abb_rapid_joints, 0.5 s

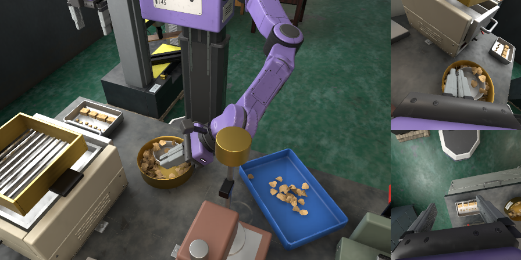R joints 141 39 59 111 97 99 -151, 429 -133 246, 0 0 -100, 0 100 0, 94. L joints 70 43 111 52 104 73 -86, 697 256 84, 34 -73 -59, -87 -49 10, 6. Torso joints 739. Camera 1101 538 668, -64 -32 -70, -42 91 -3
T_ROB_R: MoveAbsJ [140.6,38.6,59.1,110.8,96.7,98.8,-151.4], vmax, fine, tool0;
T_ROB_R: g_MoveTo 94.0;
T_ROB_L: MoveAbsJ [70.0,42.7,111.0,52.4,104.0,73.2,-85.6], vmax, fine, tool0;
T_ROB_L: g_MoveTo 5.6;
Set_torso [738.8];

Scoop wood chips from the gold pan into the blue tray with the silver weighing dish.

T_ROB_L: MoveAbsJ [65.9,57.7,113.3,64.3,105.8,65.9,-77.4], vmax, fine, tool0;
T_ROB_L: g_MoveTo 5.0;
